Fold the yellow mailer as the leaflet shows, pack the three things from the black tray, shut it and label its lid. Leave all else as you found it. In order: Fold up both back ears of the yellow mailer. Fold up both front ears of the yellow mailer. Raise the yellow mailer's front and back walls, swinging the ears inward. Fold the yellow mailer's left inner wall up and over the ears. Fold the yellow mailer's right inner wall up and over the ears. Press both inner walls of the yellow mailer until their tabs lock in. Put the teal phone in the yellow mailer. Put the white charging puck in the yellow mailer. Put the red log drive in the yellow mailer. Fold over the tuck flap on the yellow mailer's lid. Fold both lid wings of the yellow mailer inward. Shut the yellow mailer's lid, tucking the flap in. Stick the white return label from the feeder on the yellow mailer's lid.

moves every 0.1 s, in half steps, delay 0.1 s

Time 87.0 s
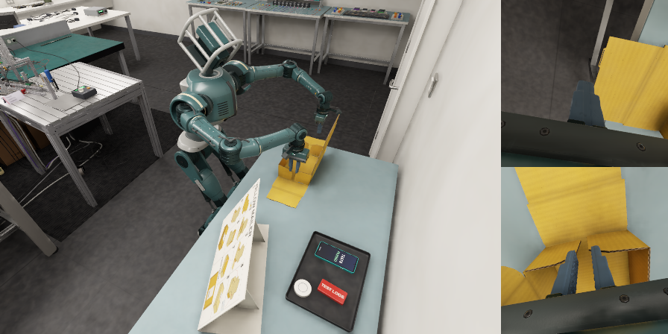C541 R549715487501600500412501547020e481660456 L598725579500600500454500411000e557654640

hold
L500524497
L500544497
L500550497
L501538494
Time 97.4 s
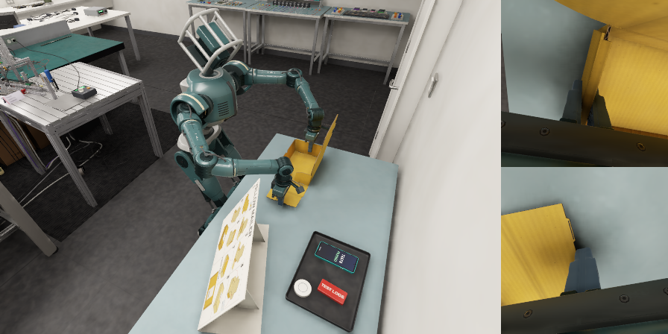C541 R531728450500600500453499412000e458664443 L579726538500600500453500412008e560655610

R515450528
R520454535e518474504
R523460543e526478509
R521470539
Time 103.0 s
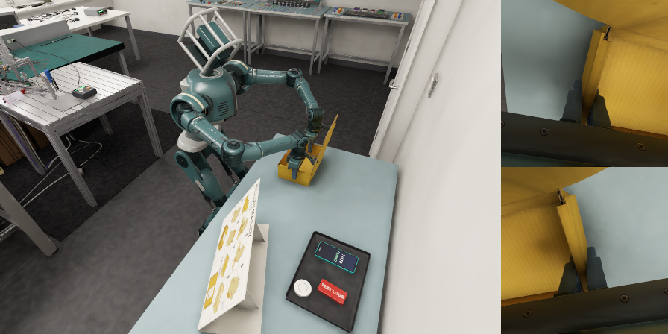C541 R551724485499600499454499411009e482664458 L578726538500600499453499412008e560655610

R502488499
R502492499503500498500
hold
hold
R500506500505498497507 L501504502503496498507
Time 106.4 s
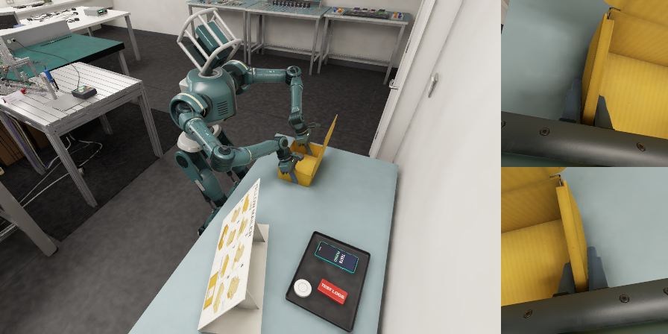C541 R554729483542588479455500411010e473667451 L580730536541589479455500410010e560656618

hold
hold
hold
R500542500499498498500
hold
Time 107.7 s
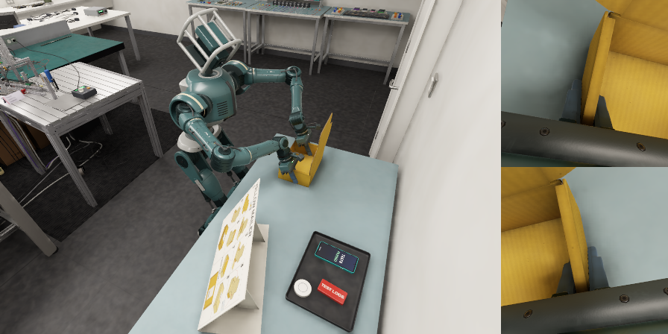C541 R554729484539590480455500410020e473666451 L579731537539590480455500411018e560655618

R493456500514502530500 L497458500515500528500
R491458504520502542500 L491458501519502541500
R490464507522502541500 L490462503520502542500
R493478505514500527500 L491476501512502528500
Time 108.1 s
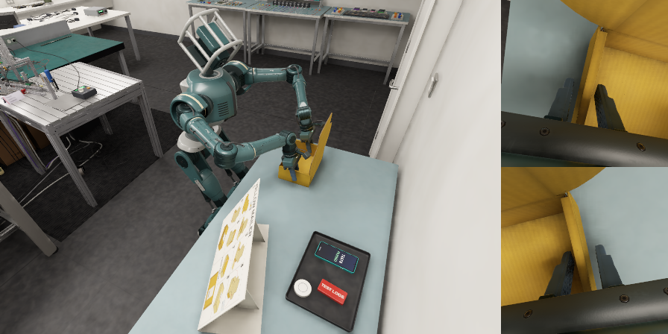C541 R552721484517598491454500411031e478660454 L578723537517598491455500411030e560651614

R497492502
R500500500501500502500
hold
hold
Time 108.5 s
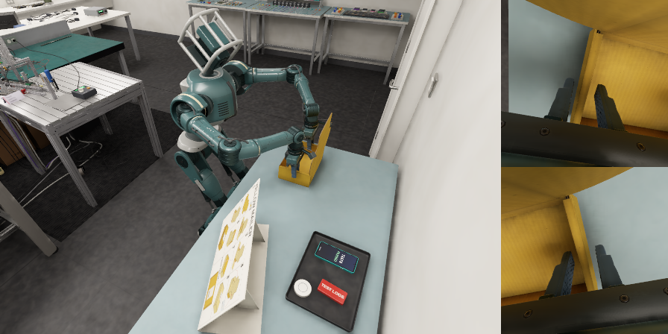C541 R551719485509599496454500411031e479660455 L578721537509599495454500411030e560650613

hold
R500504500 L500502503
hold
hold
R500502500
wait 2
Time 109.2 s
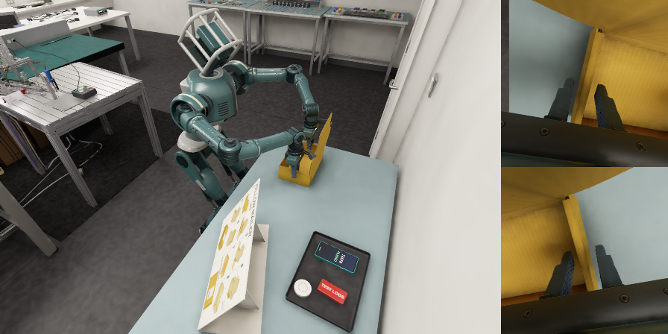C541 R552720484509599495454500411031e479660455 L578721537509599495454500411030e560650613

R500498500 L498498501
R500490500e499490498 L498488501e502484499
R500476500e499476498 L500476500e502470499
R500464500e499462498 L502464499e500458497
R500454500e499458498 L500456500e500456500
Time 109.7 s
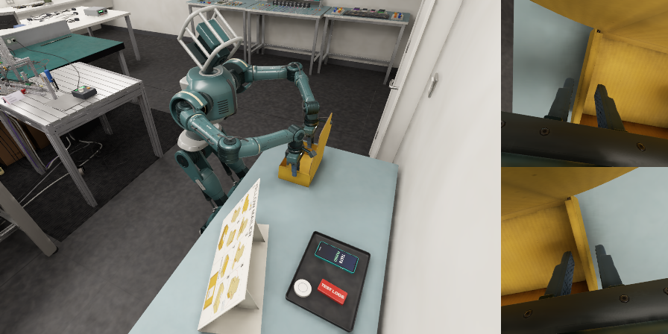C541 R552716484509599495454500411031e479658455 L577717537509599495454500411030e560647613

R500450500e499456498 L500450500e500456500
R500456500e499460498 L500456500e501462502
R499460498e500460500 L500458500e500460500
R499464498e500460500 L500462500e500460500
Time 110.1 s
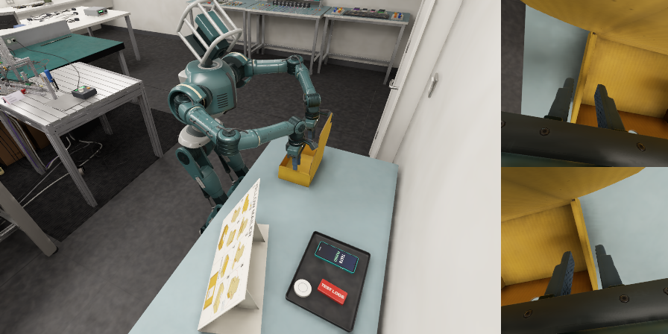C541 R551706485509599495454500411031e479649454 L577707537510599495454500411030e560638613

R500460500e500458500 L500460500e500458500
R500460500e500458500 L498462501e500460500
R500460500e500460500 L500462500e500462500
R500462500e500462500 L500462500e500462500
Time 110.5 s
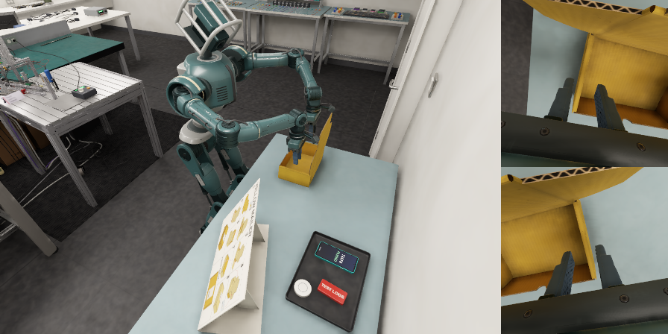C541 R551696484509599495454500411031e479638454 L577697538510599495454500411030e560627613

R500462500e500462500 L500462500e500460500
R500462500e500462500 L500462500e500460500
R500462500e500462500 L500462500e500462500
R500464500e500462500 L500462500e500464500
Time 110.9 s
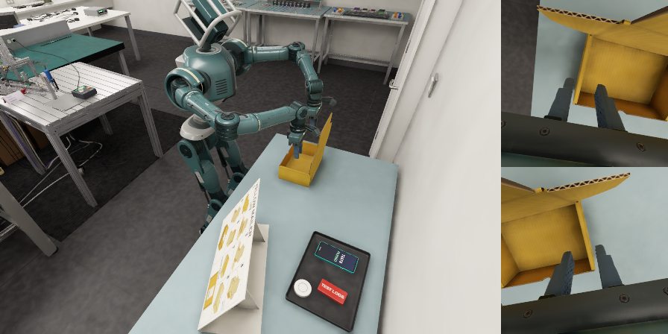C541 R551688484509599495454500411031e479630454 L577689538509599495454500411030e560619613

R500464500e500464500 L500464500e500464500
R500466500e500466500 L500466500e500464500
R500474500e500468500 L500474500e500468497
R500486500e500478500 L500486500e502480499
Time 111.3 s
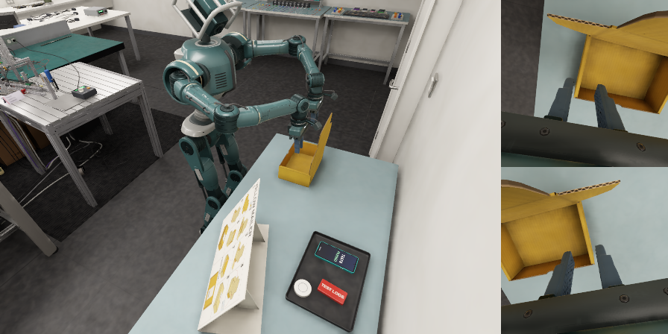C541 R551681484509599495454500411031e479622454 L577682537510599495454500411030e560612613

Le500490497
hold
hold
hold
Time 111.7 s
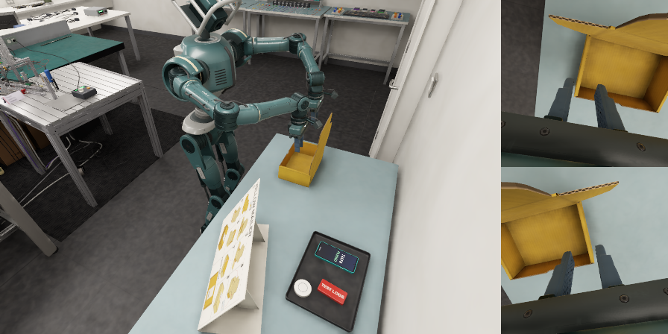C541 R551681484509599495454500411031e479621455 L577682538509599495454500411030e560610613

hold
B500499502
B499496507
B497492513
B495488520
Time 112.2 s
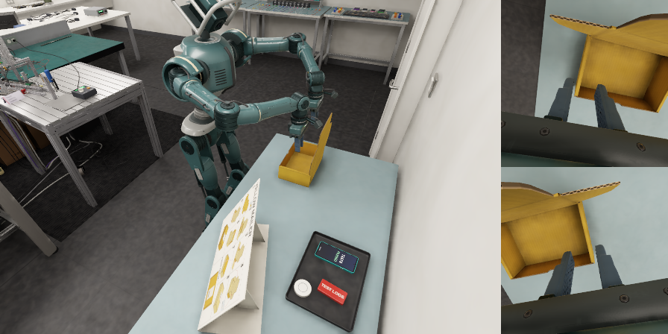C541 R552681485509599495456500410031e480621454 L577682538509599495456500410030e558610614

B493484527
B492480534
B491476540
B491473545
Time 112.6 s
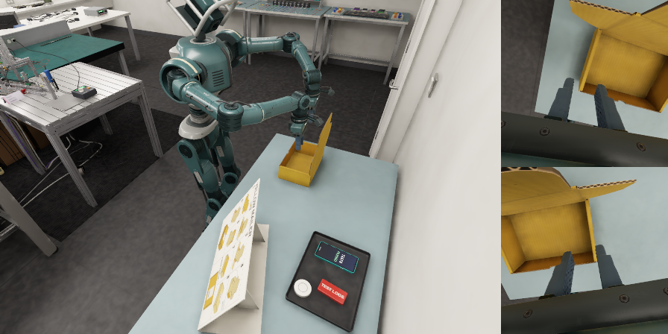C541 R553681489509599496463500407031e485621452 L574682545510599496463500407030e547610619

B490470550
B489467554
B488465558
B487463561
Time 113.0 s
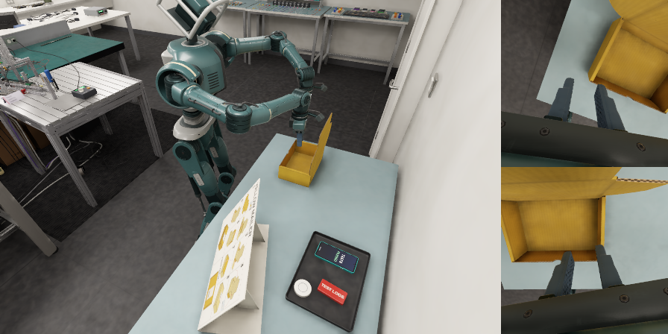C541 R554681496510599498478500403031e493621449 L567682554510599497478500403030e529610624

B487461563
B486460565
B486460567
B487460567
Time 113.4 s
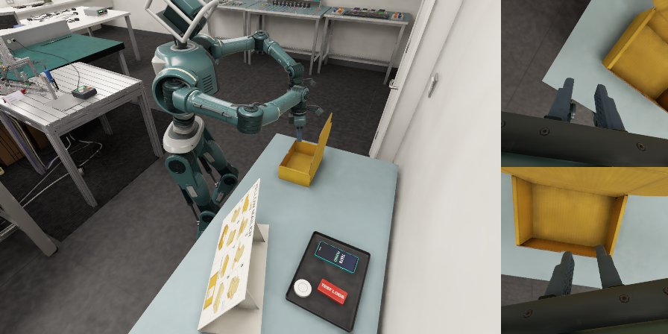C541 R554681505510599500496500400031e503621448 L556682565511599500496500400030e505610626

B487460566
B487460565
B487461564
B487463561
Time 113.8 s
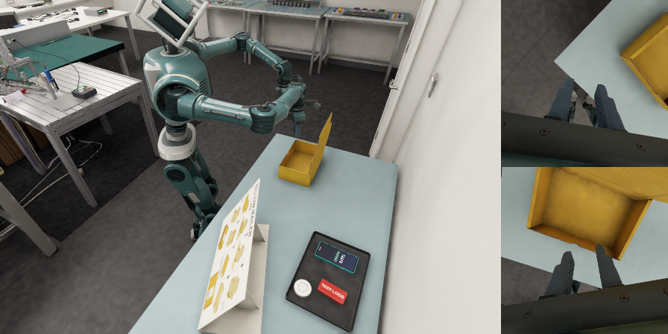C541 R553681515510599502516500401031e513621448 L543682573511599502516500401030e481610623

B488466557
B489468553
B490470549
B491473544
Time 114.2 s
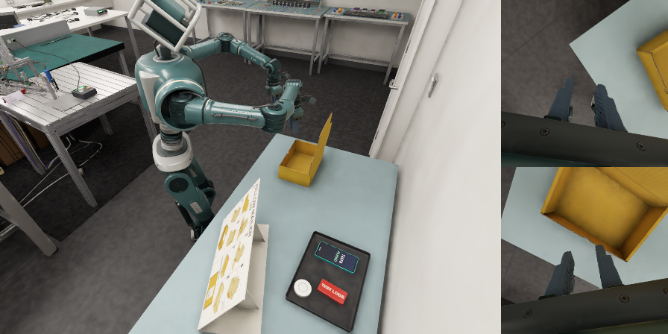C541 R550681523510599503532500405031e522621450 L530682578510599503532500405030e462610618

B492477539
B493481533
B494485526
B495489519
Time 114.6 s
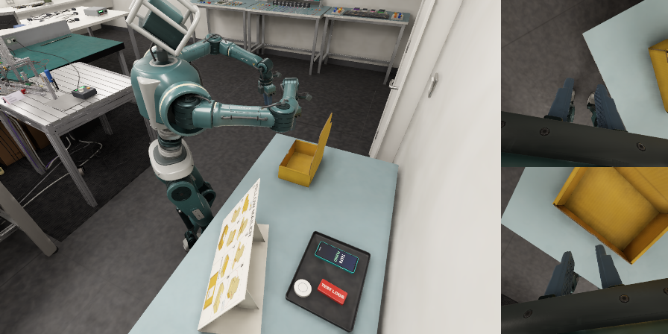C541 R548681527509599504542500409031e527621452 L522682581510599504542500409030e451610613

B497492513
B498496506
hold
hold
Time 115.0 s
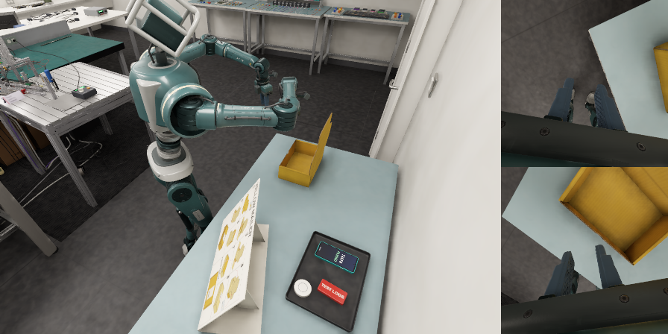C541 R547681528509599505545500411031e528621453 L519682581510599505545500411030e448610612

hold
hold
hold
E486503
E459508
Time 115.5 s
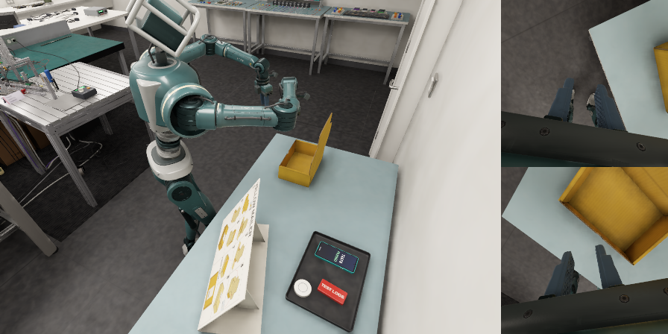C541 R547681529509599505545500411031e528621453 L519682581510599505545500411030e448610612

E426515
E400521
E392522
E404520
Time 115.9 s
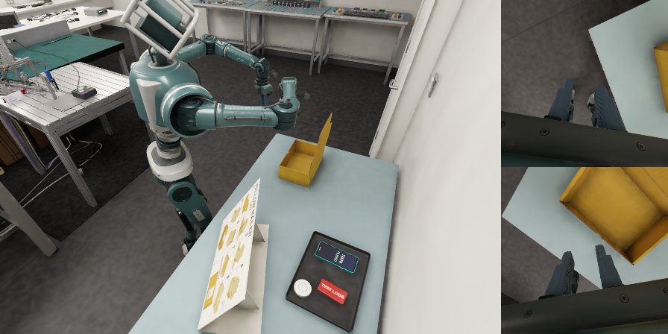C541 R547681528509599505545500411031e528621453 L519682581510599505545500411030e448610612

E434513
hold
hold
hold
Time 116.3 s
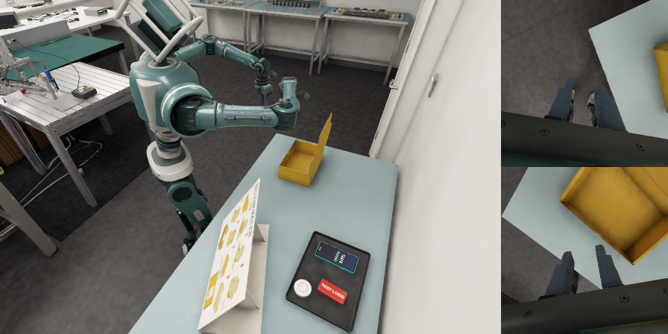C541 R547681528509599505545500411031e528621453 L519682581510599505545500411030e448610612

hold
hold
hold
R496502447501538504540
R493504394500578508540
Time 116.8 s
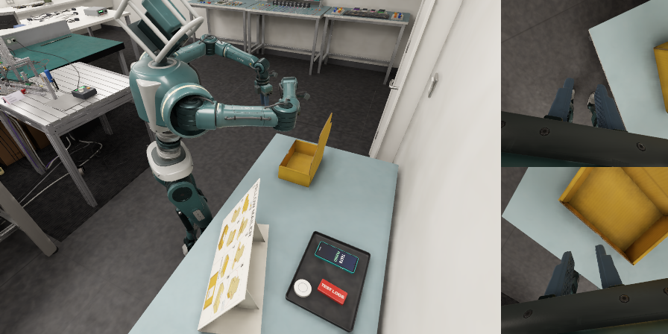C541 R546681525509600504536501407035e528621449 L519682581510599505545500411030e448610612

R492504365501594510540
R490504368501596510540
R489504370498596509537
R491504370499596511500
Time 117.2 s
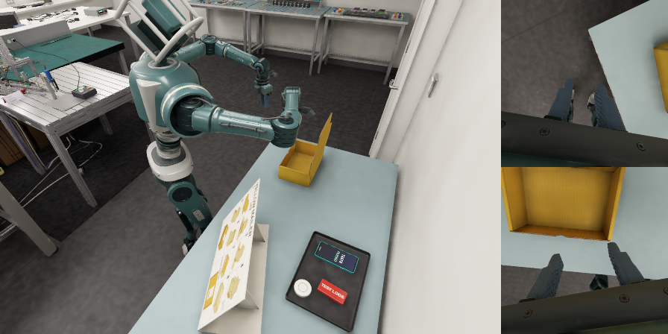C541 R544681501504600501476502403066e526622431 L519682581510599505545500411030e448610612

R491506370503596510500
R491506372506594507500
R491504372507594504500
R492504374507594504500
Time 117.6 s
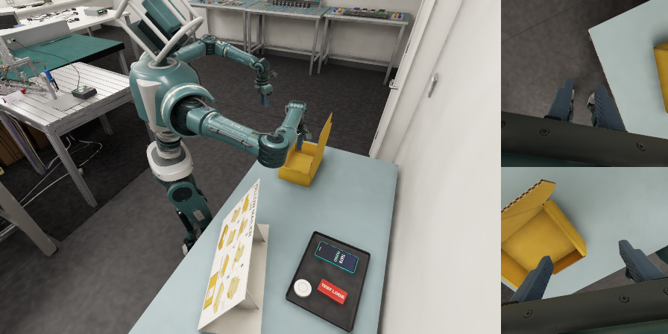C541 R542682470500600504415502448090e511621401 L519682581510599505545500411030e448610612

R500506373508596506500
R510506373507596504500
R527506374508596500500
R541508380507594496500
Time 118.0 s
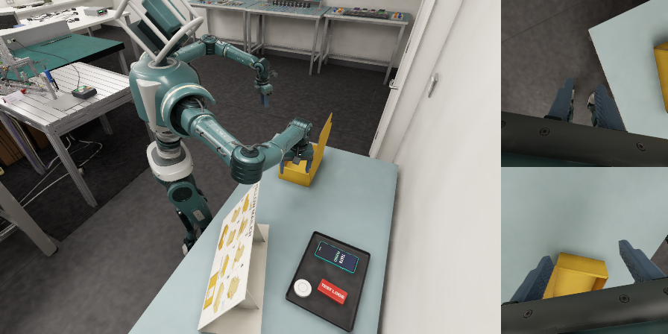C541 R544684444502600510401501515090e493617384 L519682581510599505545500411030e448610612

R555508385507596496500
R564510389507596496500
R569512391507596494500
R567516392504596493500
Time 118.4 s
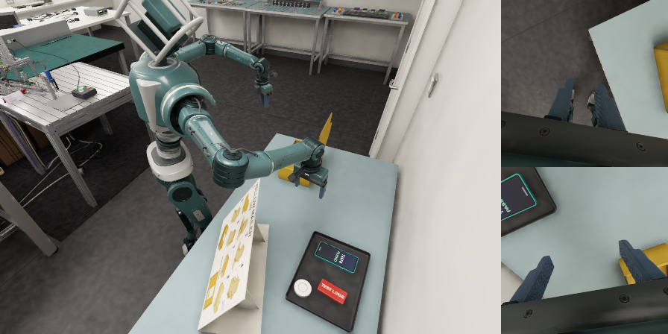C541 R557686420513599510435501576090e486615379 L519682581510599505545500411030e448610612

R566526394504596493500
R565538397504596493500
R562556404502596491500
R558568411499594490500
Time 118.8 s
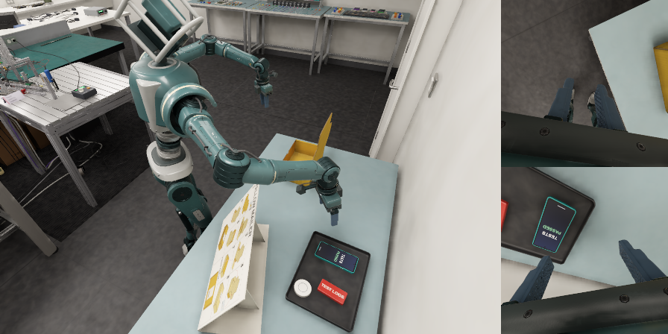C541 R570693398522598500500500600090e489617381 L519682581510599505545500411030e448610612

R551574423497588490500
R542570434498578492500e551526535
R525546462497548497500
R513514488
